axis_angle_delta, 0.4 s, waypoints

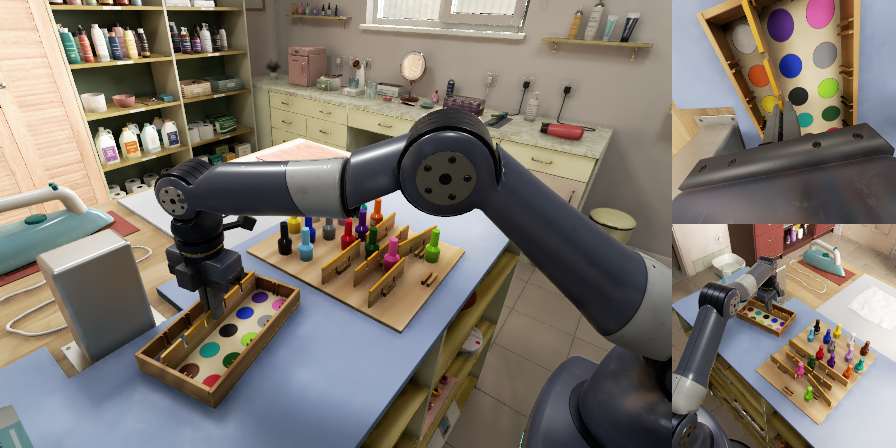R 648 263 47, 0 0 -100, -97 -25 0, 3. Base. Camera 205 499 492, 53 -68 -51, -78 -63 2

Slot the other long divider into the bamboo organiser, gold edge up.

position: 0.1 0.1 0.0; rotation: -0.48 0.88 -0.02 0.3; gripper: 1.8
base: 0.0 0.0 0.0
